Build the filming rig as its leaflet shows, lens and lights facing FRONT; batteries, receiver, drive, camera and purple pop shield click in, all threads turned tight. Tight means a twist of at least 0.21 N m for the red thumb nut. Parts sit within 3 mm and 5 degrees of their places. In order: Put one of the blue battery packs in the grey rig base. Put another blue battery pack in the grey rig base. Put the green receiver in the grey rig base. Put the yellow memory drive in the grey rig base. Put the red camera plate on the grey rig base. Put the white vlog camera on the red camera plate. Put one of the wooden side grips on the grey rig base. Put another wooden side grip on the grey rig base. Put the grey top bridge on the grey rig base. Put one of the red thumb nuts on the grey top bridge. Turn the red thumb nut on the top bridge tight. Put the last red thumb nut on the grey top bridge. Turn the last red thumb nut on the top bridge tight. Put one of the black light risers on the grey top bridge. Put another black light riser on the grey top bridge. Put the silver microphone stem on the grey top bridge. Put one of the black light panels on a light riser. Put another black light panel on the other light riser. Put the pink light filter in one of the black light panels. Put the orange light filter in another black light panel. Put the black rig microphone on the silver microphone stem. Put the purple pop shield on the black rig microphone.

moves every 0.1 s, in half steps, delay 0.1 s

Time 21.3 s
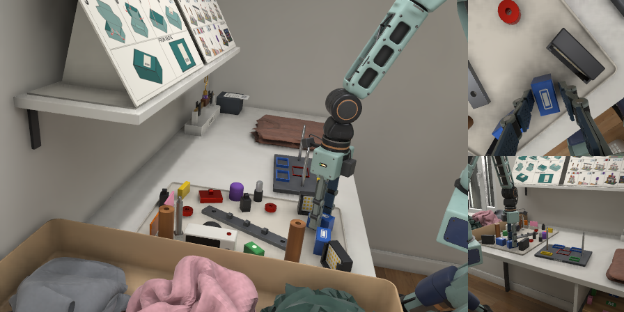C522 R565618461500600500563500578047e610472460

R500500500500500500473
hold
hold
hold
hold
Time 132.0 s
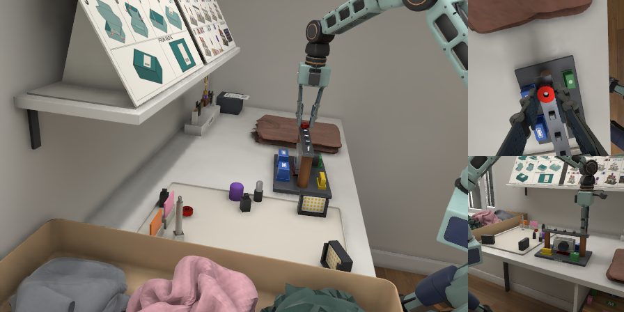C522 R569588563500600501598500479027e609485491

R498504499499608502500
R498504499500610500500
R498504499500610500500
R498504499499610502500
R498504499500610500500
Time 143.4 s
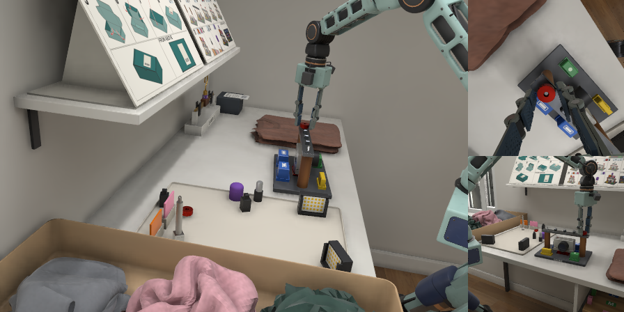C522 R569588563500600501588501452039e607485490

R501500498500384500500
R500500500500384500500
R500500500500382500500
R500500500500384500500
R500500500500384500500
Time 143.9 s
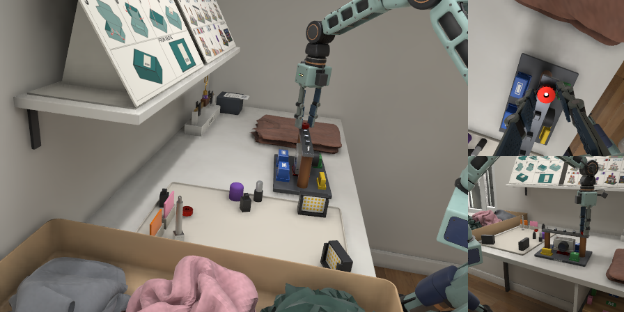C522 R569588563499600501582500557039e614484495

R500500500500382500500
R500500500502384501500
R500500500502384501500
R501500498500384500500
R500500500500384500500
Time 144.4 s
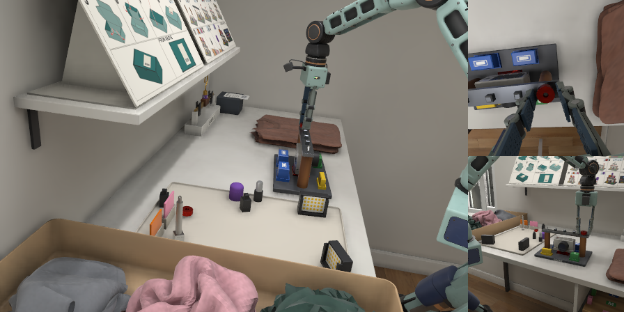C522 R569588563499600500485500599039e620484500

R500500500502386501500
R500500500502384501500
R500500500500384500500
R500500500501382498500
R502500501500388500500
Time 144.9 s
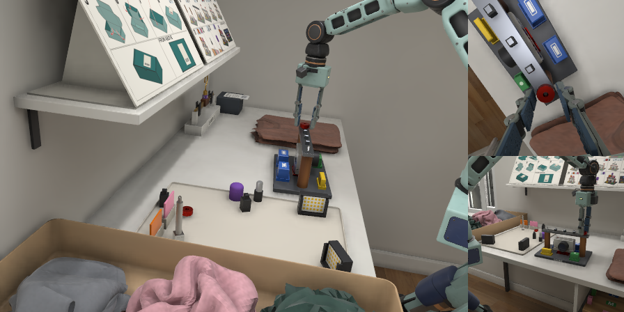C522 R569588563500600500402500520039e627486506

R500500500500402500500
R502502501502428501500
R500500500502458501500
R500498500500486500500
hold
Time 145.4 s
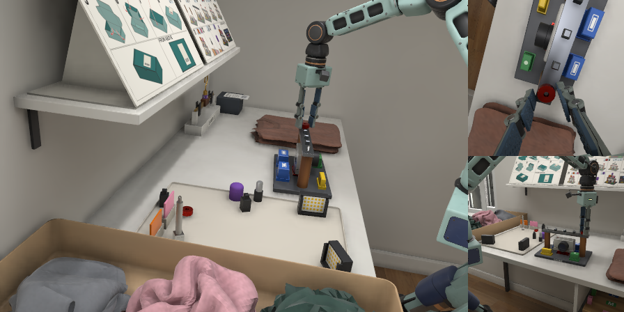C522 R569588563500600501411501454039e631487508

hold
R501502498500502500478
R501504498498506499500
R500504500498528499500
R500502500500554500500
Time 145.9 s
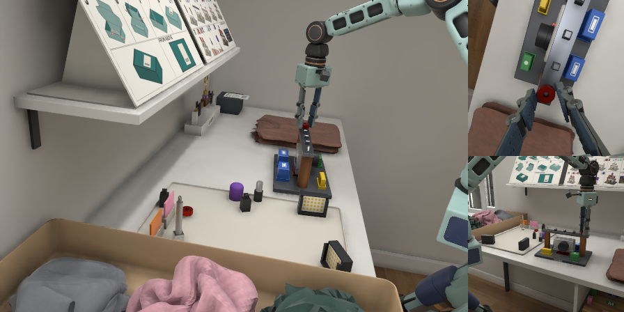C522 R569589562501600500411501455031e630488509

R500500500500580500500
R500500500501602498500
R500500500501608498500
R500500500500608500500
R500500500500608500500
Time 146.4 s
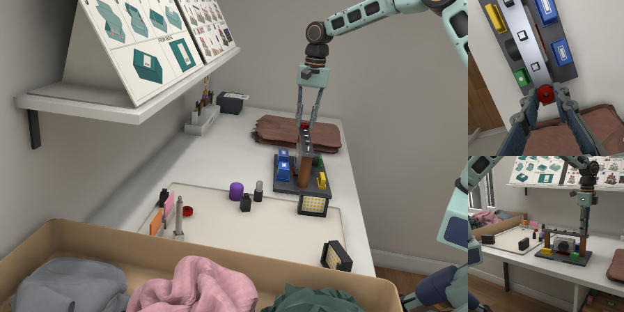C522 R569589563500600500405500532027e626486505

R500500500500604500500
R500500500498578499500
R500500500498550499500
R500500500500538500500
R500500500500536500500
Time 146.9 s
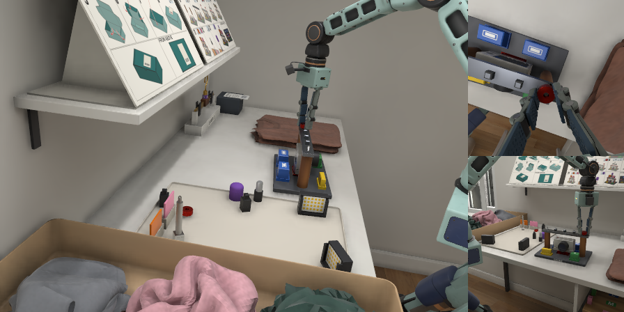C522 R569589563500600500458500591027e622485501

R500500500498536499500
R500500500498540499500
R500500500498566499500
R500500500498590499500
R500500500498576499500
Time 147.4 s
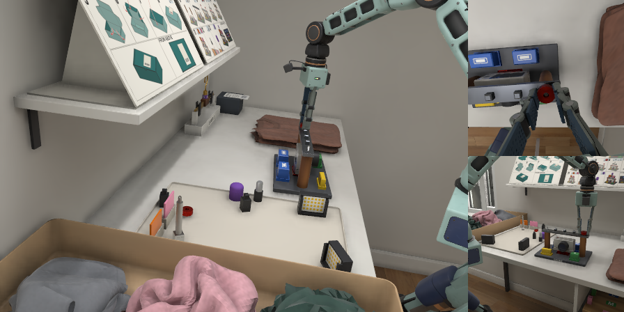C522 R569589563500600500501500600027e619484499

R500500500498550499500
R500500500498538499500
R500500500498536499500
R500500500498536499500
R500500500498542499500
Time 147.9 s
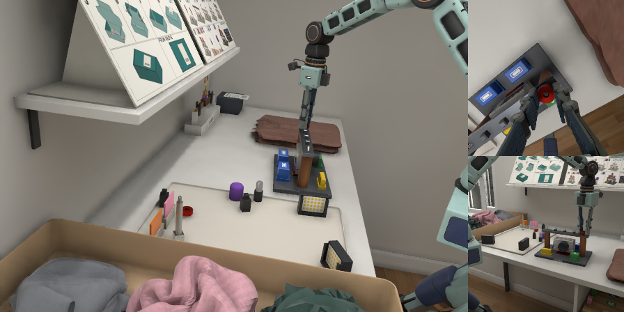C522 R569589563500600501551499586027e616484497

R500500500500568500500
R500500500500594500500
R500500500500606500500
R500500500500608500500
R500500500500608500500
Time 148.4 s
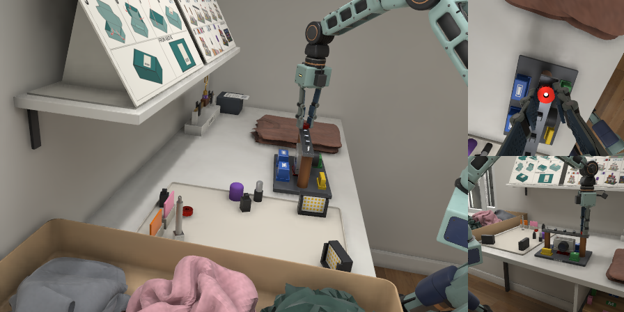C522 R569589563500600501595499531027e612485494

R500500500500610500500
R500500500500608500500
R498500499500608500500
R498500499500608500500
R498500499500608500500
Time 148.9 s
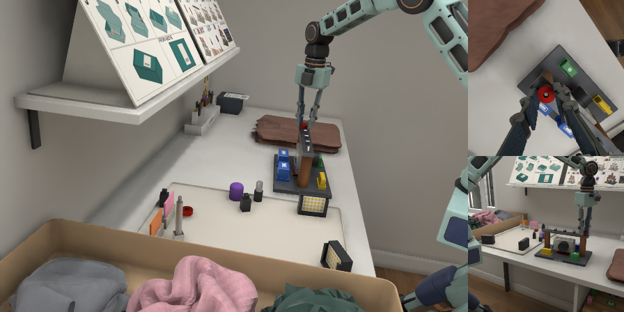C522 R569589563501600501575500433027e605486490

R498500499500608500500
R498500499500610500500
R498500499500608500500
R498500499500606500500
R498500499500588500500
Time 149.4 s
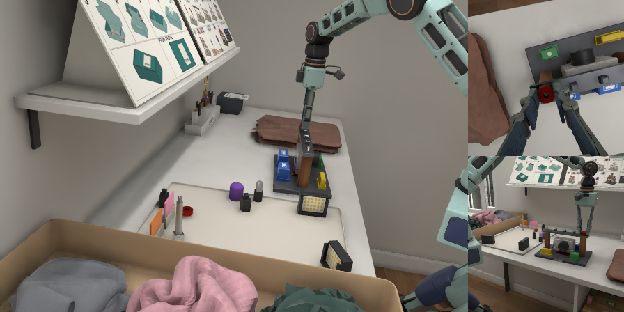C522 R569589562501600500480500402027e599489486

R497500501500570500500
R497500501500540500500
hold
hold
R500500500500500500500
